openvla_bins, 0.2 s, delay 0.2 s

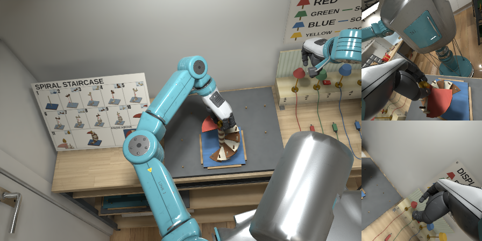R 374 -152 968, 14 49 86, -24 -83 51, 16, tips 15 25 124, 15 69 125, 7 44 74. L 128 10 1075, 14 49 86, -74 -52 42, 16, tips 15 -31 125, 24 -62 125, 6 -62 125. Base. Camera 1953, -14 -49 -86

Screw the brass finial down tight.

128 128 128 128 128 128 42 128 128 128 128 128 128 128 128 128 129 128 128 115 86 54 58 128 130 128 128 127 128 128 127 128 128 128 128
